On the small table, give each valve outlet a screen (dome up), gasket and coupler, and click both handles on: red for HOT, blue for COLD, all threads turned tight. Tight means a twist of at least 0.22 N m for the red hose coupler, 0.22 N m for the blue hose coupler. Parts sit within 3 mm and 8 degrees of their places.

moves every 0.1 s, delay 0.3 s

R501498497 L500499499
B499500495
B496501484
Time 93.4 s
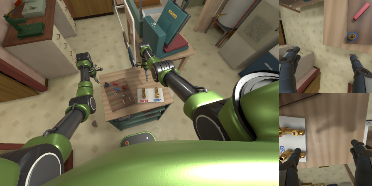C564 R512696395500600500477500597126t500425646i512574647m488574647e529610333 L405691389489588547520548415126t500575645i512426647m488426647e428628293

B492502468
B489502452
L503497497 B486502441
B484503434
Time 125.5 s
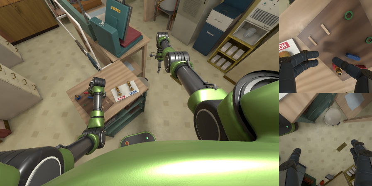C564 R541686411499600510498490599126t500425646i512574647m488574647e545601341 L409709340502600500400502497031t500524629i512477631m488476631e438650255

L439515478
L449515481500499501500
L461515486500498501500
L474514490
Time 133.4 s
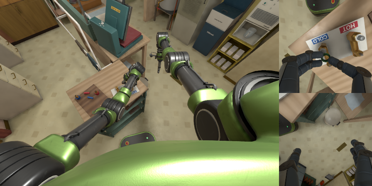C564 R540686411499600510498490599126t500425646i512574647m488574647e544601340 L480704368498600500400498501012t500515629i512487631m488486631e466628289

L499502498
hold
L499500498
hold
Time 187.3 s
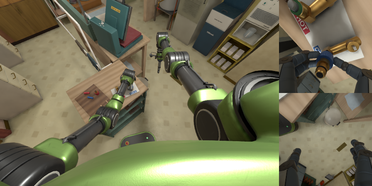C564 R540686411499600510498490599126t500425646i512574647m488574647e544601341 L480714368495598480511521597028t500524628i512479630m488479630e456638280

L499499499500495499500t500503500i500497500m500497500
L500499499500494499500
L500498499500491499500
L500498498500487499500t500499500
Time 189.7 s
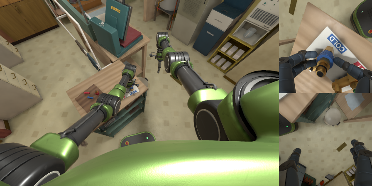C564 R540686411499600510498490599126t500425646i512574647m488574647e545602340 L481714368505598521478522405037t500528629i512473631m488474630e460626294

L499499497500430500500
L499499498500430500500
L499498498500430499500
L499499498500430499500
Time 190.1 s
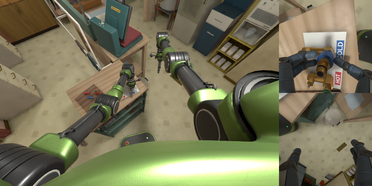C564 R540686411499600510498490599126t500425646i512574647m488574647e545602340 L480714368488598518550521416038t500528629i512473631m488473631e458628293

L500499498500430499500
L500499497500430499500
L500499497500430499500
L500499498501430499500
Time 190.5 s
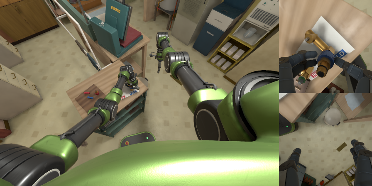C564 R540686411499600510498490599126t500425646i512574647m488574647e545602340 L480714368479598505594522474038t500528630i512473631m488473631e455632288

L500499498501430500500
L500499499501432500500
L500499499501440499500
L500499500501451499500
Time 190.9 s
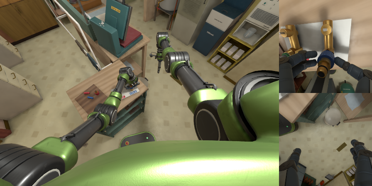C564 R540686411499600510498490599126t500425646i512574647m488574647e545601340 L480714368481598489585522547038t500528630i512473631m488473631e455636283

L501499499501468499500
hold
hold
hold
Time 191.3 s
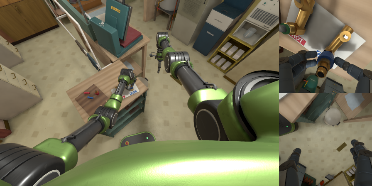C564 R540686411499600510498490599126t500425646i512574647m488574647e545601341 L480714368490598481546521586038t500528630i512473631m488473631e455638281

hold
hold
L499499498500501500500t500496500i500504500m500504500
L499499498500503500500t500495500i500505500m500505500
L499499498500504500500t500495500i500505500
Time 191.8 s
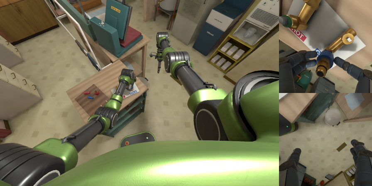C564 R540686411499600510498490599126t500425646i512574647m488574647e545601341 L480714368492598481541521589038t500528630i512473631m488473631e455638280

L499499499500505500500t500500499i500505500m500505500
L499500498500505500500t500501499i500505500m500502500
L499500498500506500500t500495498i500503499m500503499
L499499499500509500500t500485493i500508496m500508496
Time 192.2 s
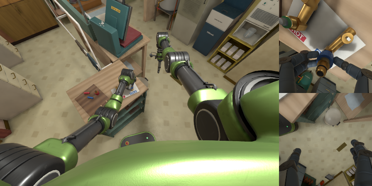C564 R540686411499600510498490599126t500425646i512574647m488574647e545601340 L480714368491598481544521587031t500525630i512478631m488477631e455638280

L499499499500513500500t500478487i500513493m500514493
L499499498500523500500t500477486i500515492m500515492
L499499498500534500500m500516492
L499498497500548500500t500480488
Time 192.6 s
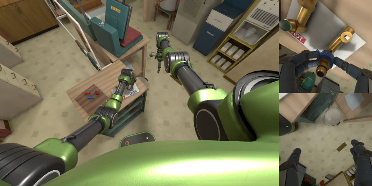C564 R540686411499600510498490599126t500425646i512574647m488574647e545601340 L480714368489598482551521583027t500523628i512479630m488479630e455637281

L499498497500560500500
L499498497500567499500i500515492
L499498497500571499500
L499498497500572499500
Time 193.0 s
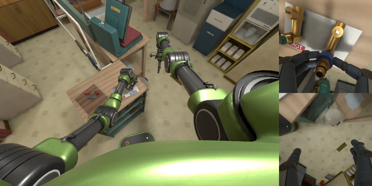C564 R540686411499600510498490599126t500425646i512574647m488574647e545602340 L480714368481598488582522553027t500523628i512480630m488479630e455636282

L499498497500573499500
L498498497499573499500
L498498497499573499500
L498498497499572499500
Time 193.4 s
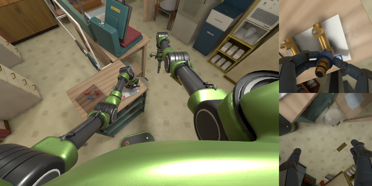C564 R540686411499600510498490599126t500425646i512574647m488574647e544602340 L480714368478598505596522480027t500523628i512480630m488479630e455633287

L498498497499572500500
L498498498499572500500
L498498498499573500500
L498498498499573500500
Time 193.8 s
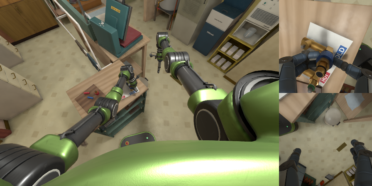C564 R540686411499600510498490599126t500425646i512574647m488574647e544602340 L480714368488598518554522419027t500523628i512480630m488479630e457629292

L498498498499573501500
L497498498499572501500t500480489
L497498498499572501500
L498498498500572501500
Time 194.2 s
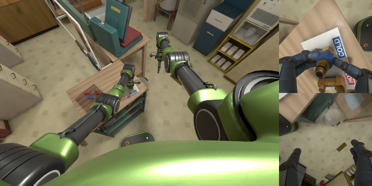C564 R540686411499600510498490599126t500425646i512574647m488574647e545601341 L480714369505598521480522405027t500523628i512480630m488479630e459626295

L498498498500572501500
L498498499500572501500
L498498499500572501500
L498498499500572501500
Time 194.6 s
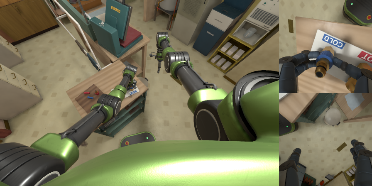C564 R540686411499600510498490599126t500425646i512574647m488574647e545601340 L481714368518598512418522447027t500523628i512480630m488479630e461628292

L498498499500571501500
L498498499500564501500t500481490i500516491
L498498499501555500500
L498498499501543500500
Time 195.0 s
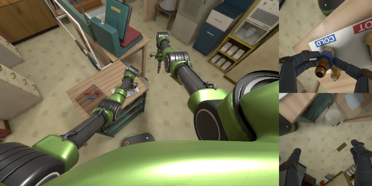C564 R540686411499600510498490599126t500425646i512574647m488574647e545601341 L481714368521598495404521520026t500523628i512479630m488479630e460632287

L498498499501533500500
L499498499501526500500
L499498499500523500500
L499498498500522500500
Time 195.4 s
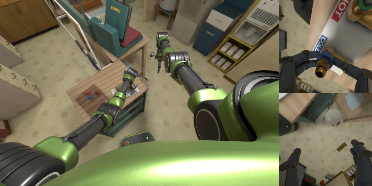C564 R540686411499600510498490599126t500425646i512574647m488574647e545601340 L480714368515598486428521566027t500523628i512480630m488479630e459635283

L499498498500522500500
L499498498500522500500
L499498498500523500500
L499498498500523500500
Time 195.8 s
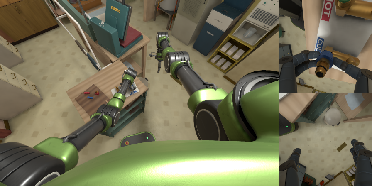C564 R540686411499600510498490599126t500425646i512574647m488574647e545601340 L480714368511598482447521582027t500523628i512480630m488479630e458636282

L499498498500522499500
L499498498500518499500
L499498498500513499500
L499499498500498500500
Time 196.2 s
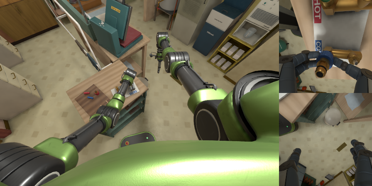C564 R540686411499600510498490599126t500425646i512574647m488574647e545602340 L480714368506598480468521593027t500523628i512480630m488479630e457637281

hold
hold
hold
hold
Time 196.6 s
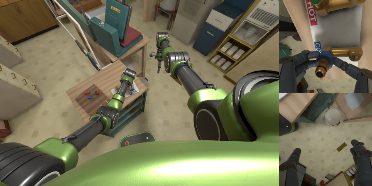C564 R540686411499600510498490599126t500425646i512574647m488574647e545602340 L480714368506598480473521594027t500523628i512480630m488479630e457637281

L500499499500508500500
L500499499500515500500t500481491i500516491m500516491
L500499499500521500500
L500498499500522500500
